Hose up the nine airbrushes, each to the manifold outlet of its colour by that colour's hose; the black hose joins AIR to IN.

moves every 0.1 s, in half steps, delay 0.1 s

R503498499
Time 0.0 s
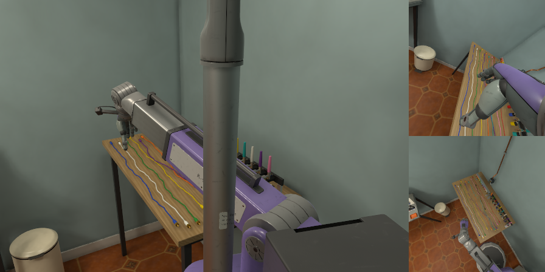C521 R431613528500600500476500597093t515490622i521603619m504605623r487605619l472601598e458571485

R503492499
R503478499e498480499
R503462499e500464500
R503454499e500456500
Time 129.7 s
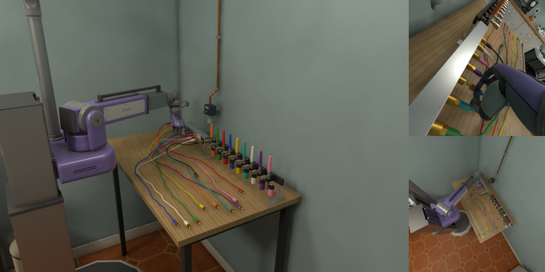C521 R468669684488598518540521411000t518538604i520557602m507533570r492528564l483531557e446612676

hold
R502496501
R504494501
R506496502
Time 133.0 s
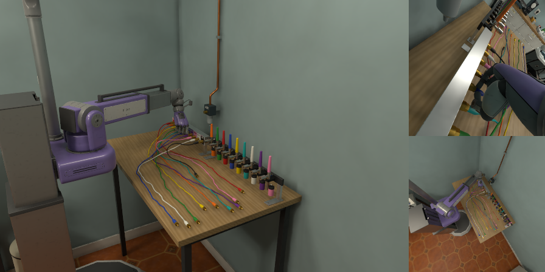C521 R473668686489598518540521411000t515537605i519558604m507533570r492528565l482531557e450611679

R497500497t500499499r500500499
R496500494t500496500i500502501
R492496493t501492500i499506502m500500505r500500503l500500504
R492482486t502493501i499508502m500501510r500501506
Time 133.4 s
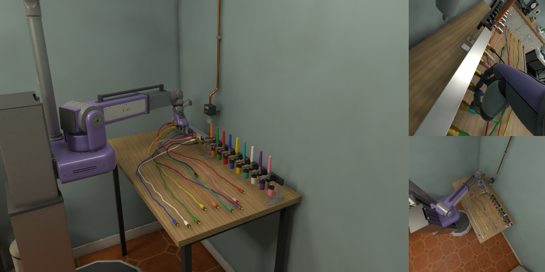C521 R472668686489598518540521411000t515535604i519560604m507533570r492528565l482531557e450611679

R494464476500502500500t502497500i498508501m500502511l500500509
R498450454500512500500i499502500m500503510
R503446431500522500500i500499500m499502507r500501504l501500506
R515462401503536499500l501500504
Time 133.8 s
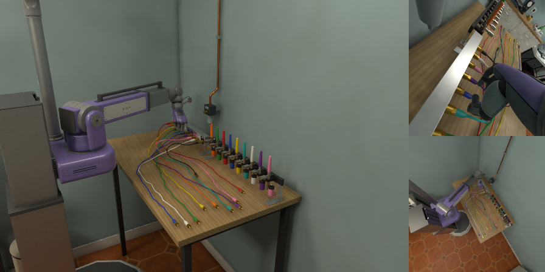C521 R471661680490598518535521409006t517530604i518567605m507535583r492529571l482531565e449606675

R525480381506546500500m500501503r500501503l501501504
R527496373511554500500r499501503
R527502373516558498500m500501501r499501503l500501502
R526508377519560495500l500501502
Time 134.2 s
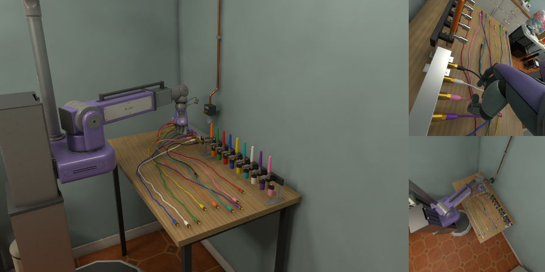C521 R477657657497596527504527404006t517530604i518566605m507536587r492531576l482531569e456602655

R525510379518562492500
R524512383514564492500
R523514385509564493500
R521518384501564498500
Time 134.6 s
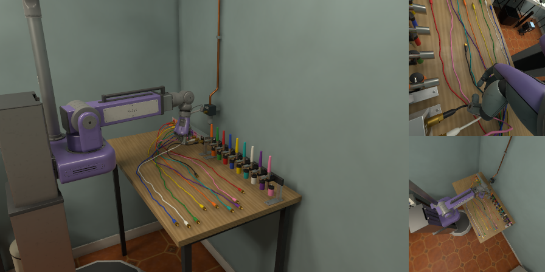C521 R483660634516592536465539415006t517530604i518566605m506536587r491531578l482532570e461602629

R522520382492564503500
R525524385484560513500
R528530389479556522500
R529542402478548528500
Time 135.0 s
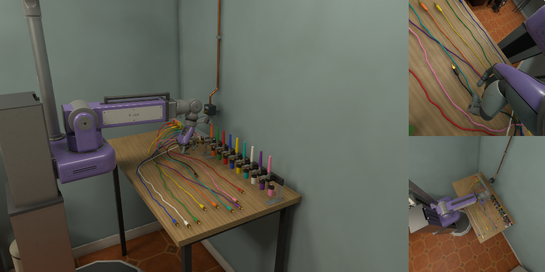C521 R488664610524595521430532436006t517530604i518566605m506536587r491531578l482532570e469606610

R528552416482542530500
R521554446487526523500
R513546471492512514500
R504528489496504505500
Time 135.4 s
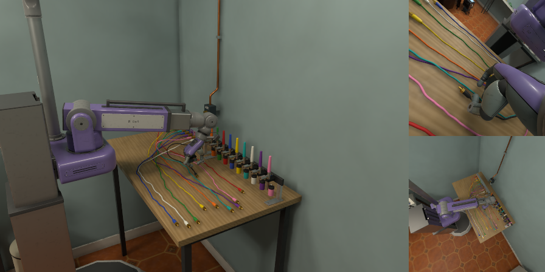C521 R493675595511599506413512453006t517530604i518566605m506536587r491531578l482532570e486617601

hold
hold
hold
hold
hold
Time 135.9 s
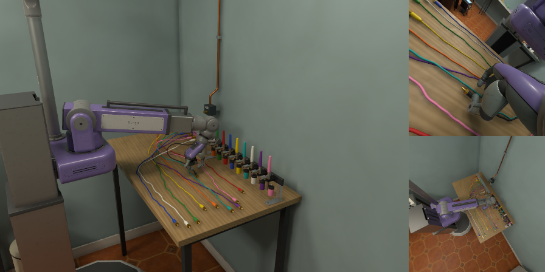C521 R494677594510599505412511454006t517530604i518566605m506536587r491531578l482532570e488621600

R500500500
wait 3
R497514501507500505500
R497528503512502507500
R499534504510502506500
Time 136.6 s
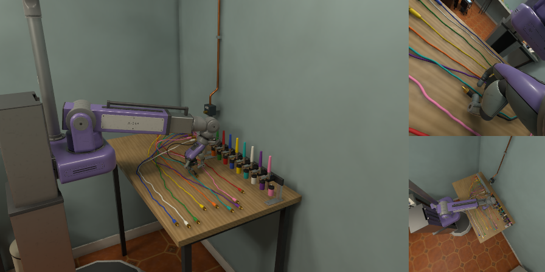C521 R493679595508599508412510454006t517530604i518566605m506536587r491531578l482532570e488621600

R501530503
R502526501
R503518499
R501510498
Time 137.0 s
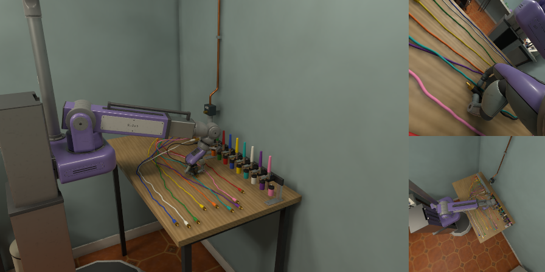C521 R493685595506599511411510455006t517530604i518566605m506536587r491531578l482532570e490627599

R503510499
Ri499500501
hold
Ri499501503
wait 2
Rt500503500i499502502
R503508497t500505500
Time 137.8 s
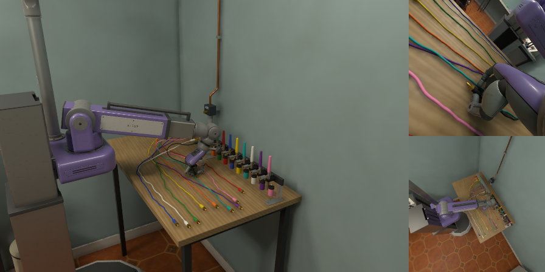C521 R493686595506599510411510455005t517530604i518565604m506536587r491531578l482532570e490628599

hold
hold
R504508495t500502500
hold
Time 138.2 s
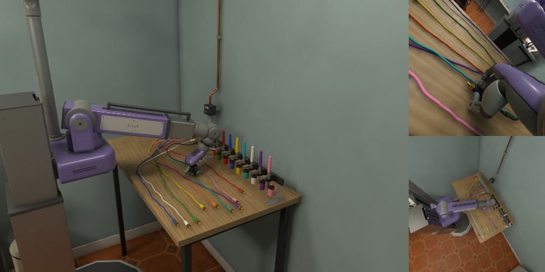C521 R493686595506599510411510455001t517535604i518565603m506536587r491531578l482532570e490628598

Rt500502500
R504508495t501500500i500502502
Rt501504497i501495499m500499499r500500498l501500499
Rt501506496i501493498m500498496r500499496l501500497
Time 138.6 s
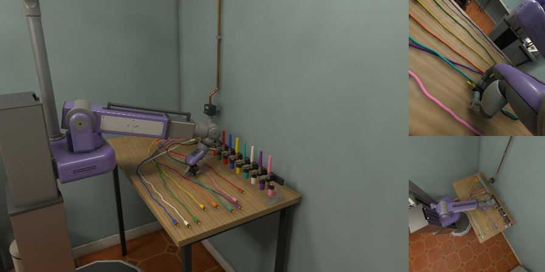C521 R493686595506599510411510456000t518536604i518565603m506536587r491531578l482532570e490628598

Rt501506496i501493498m500498496
Rt501506497i501494499m500499496r500499496l501500497
Rt501507497i501494499m500499497r500499496l501500497
Rt501508496i501493498m500499497r500499496
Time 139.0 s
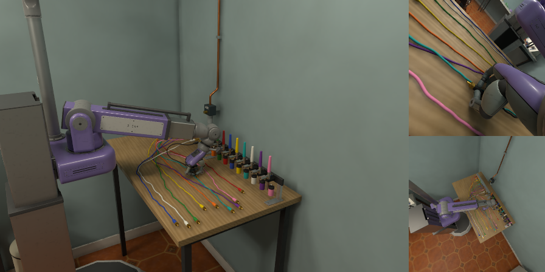C521 R493686595506599510411510455000t518539602i519561601m506534582r491530574l482532566e490628598

R503504499t501509495i501492498m500499497
Rt501510494i501491497r500500497l501500499
Ri502490496m500500498
Rt501511493i502489496
Rt502512492i502489495r500500498l501500500
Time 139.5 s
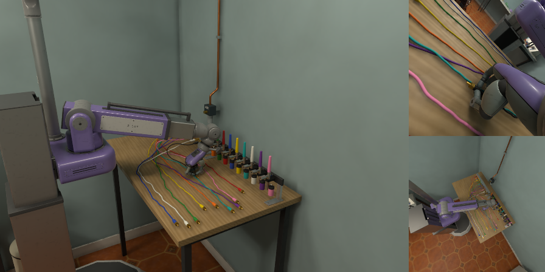C521 R493686594506599510411510455000t518540603i519560602m506533579r492530571l482531563e490628598

Rt502513492i502488495m500500499l501500499
Rt502513491i502488494r500500498
Rt502514490i503487493m500500498r500500498
Rt502515490r500500498
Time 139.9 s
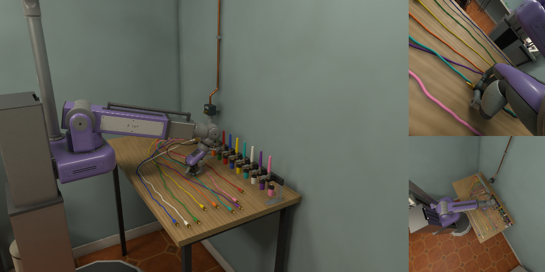C521 R493686594506599510411510455000t518540604i519560602m506534578r492530570l482531562e490628598

Ri503486493
R503502499t502510494i502490496m500500502r500500501l501500502
Rt500499498i500499500m500501503r500500505l500500502
R502502501t500492500i499505502m500502509r499500506l500500506
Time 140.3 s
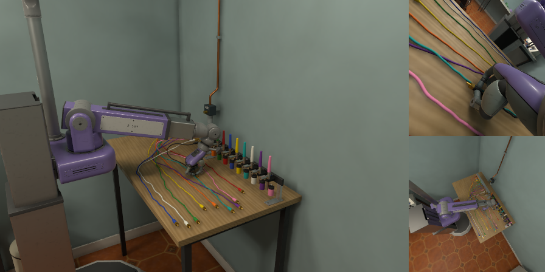C521 R493686594506599510411510455000t517539604i519560602m507534576r492530569l482531562e490628598

R502502501t500490501i499506503r499500505
R502498501t500491502i499507503r500501503l500501506
R500496500t500496501i498507504m500501503r500501502l500501502
R498488499i498507504r500501502l500501502
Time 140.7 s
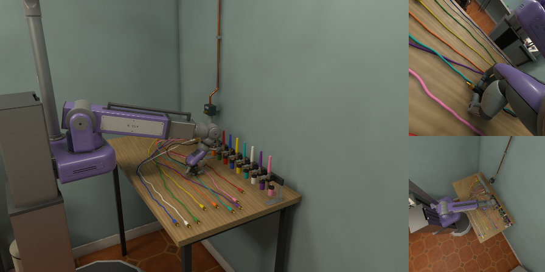C521 R494686595506599511411510455003t517530604i519562603m507535585r491530576l482531568e490628598

R497478497t500501499l500501502
R495464496
R495456496i500498499
R496470499
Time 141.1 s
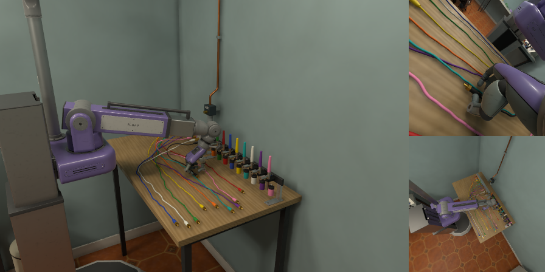C521 R494682594506599511411510455007t518530604i517569607m507536586r491531578l482532570e490624598

hold
hold
Ri500499499
hold
R499506497496498499500
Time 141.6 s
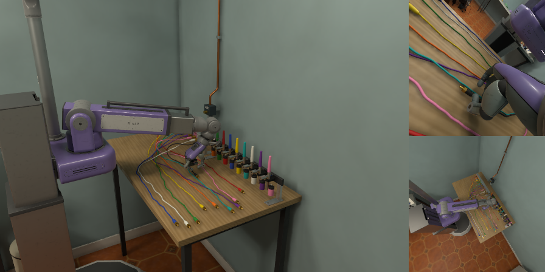C521 R493678594506599511411510455006t518530604i518566605m507536586r491531578l482532570e489621598

R498518495491494495500
R500528496490494494500
R501532498
R502528501
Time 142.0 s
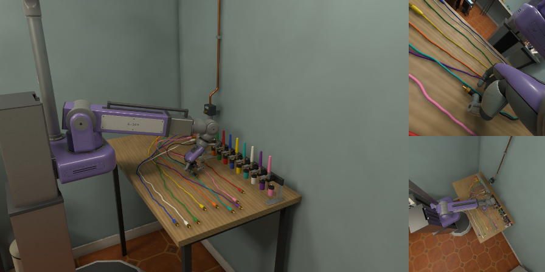C521 R493682594509599506413510452006t517530604i518566605m507536586r491531578l482532570e488624599

R500522500
R500514500
R501510498
hold
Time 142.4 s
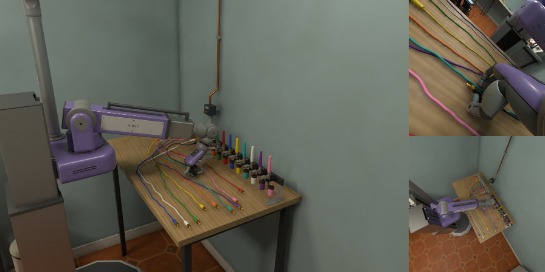C521 R493686594509599505413510452005t517530604i518565604m507536586r491531578l482532570e488628600

Ri500500501
hold
Ri500501502
hold
Rt500501501i500500502
Rt500505500i500496500
hold
R503504497i500496500
R501502496t500501500i500496500
